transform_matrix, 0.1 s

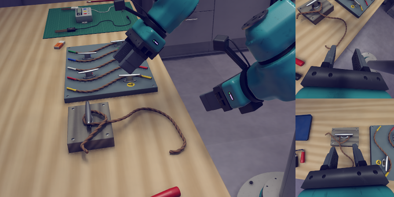R 788 -32 1022, 74 -6 -67, -9 -100 0, 42. L 658 171 994, 21 -76 -62, -96 -27 1, 46. Camera 1045 661 1383, -35 -77 -54, -90 43 -3
right matrix: 0.664 -0.086 0.742 0.788 -0.059 -0.996 -0.063 -0.032 0.745 -0.002 -0.667 1.022; gripper: 0.042
left matrix: 0.174 -0.962 0.212 0.658 -0.595 -0.274 -0.755 0.171 0.785 0.005 -0.620 0.994; gripper: 0.046

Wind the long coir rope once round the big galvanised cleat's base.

done
